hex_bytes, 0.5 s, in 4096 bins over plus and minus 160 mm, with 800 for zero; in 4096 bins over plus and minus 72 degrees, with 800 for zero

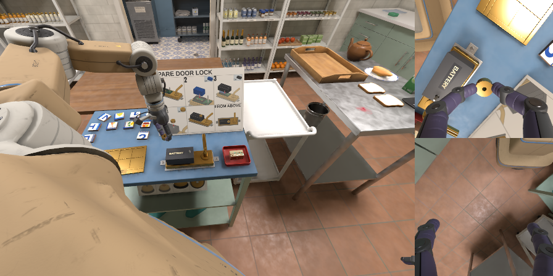R 568 530 6, 0 100 0, -74 0 67, 126, tips 0 -74 146, 0 74 147. L -174 501 464, 0 100 0, -69 0 72, 19, tips 0 19 145, 0 -17 146. Base. Head 42 48. Camera 1477, 0 74 67, 100 0 0

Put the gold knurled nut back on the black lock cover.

8008008008008008000008008008008008008007365C78037FD7F7266F74800800800800800800800800800800800
